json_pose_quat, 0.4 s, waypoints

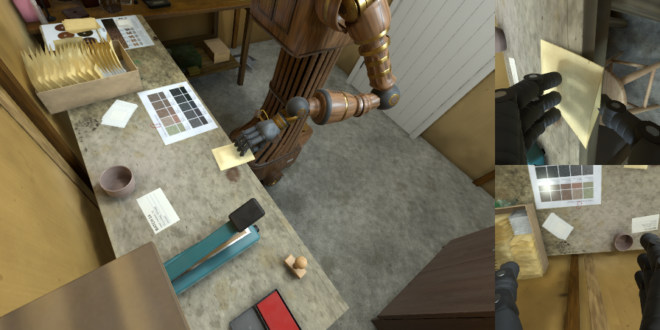R 665 43 474, 0 0 -100, 0 100 0, 126, tips 0 -75 145, 23 74 147, 0 74 147, -23 74 147. L 416 303 16, 76 -7 -64, -64 6 -77, 34, tips 0 27 145, 23 -25 147, 0 -25 147, -23 -25 147. Camera 771 694 687, -40 -41 -82, -84 53 15
{"right": {"position": [0.665, 0.043, 0.474], "rotation": [0.001, 0.000, -1.000, -0.001], "gripper": 0.126, "thumb": [0.000, -0.075, 0.145], "index": [0.023, 0.074, 0.147], "middle": [0.000, 0.074, 0.147], "ring": [-0.023, 0.074, 0.147]}, "left": {"position": [0.416, 0.303, 0.016], "rotation": [0.286, -0.610, 0.670, -0.312], "gripper": 0.034, "thumb": [0.000, 0.027, 0.145], "index": [0.023, -0.025, 0.147], "middle": [0.000, -0.025, 0.147], "ring": [-0.023, -0.025, 0.147]}}

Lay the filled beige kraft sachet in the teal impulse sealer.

{"right": {"position": [0.665, 0.042, 0.475], "rotation": [0.000, -0.001, -1.000, -0.001]}, "left": {"position": [0.417, 0.302, 0.016], "gripper": 0.030, "thumb": [0.000, 0.025, 0.144], "index": [0.023, -0.024, 0.147], "middle": [0.000, -0.024, 0.147], "ring": [-0.023, -0.024, 0.147]}}
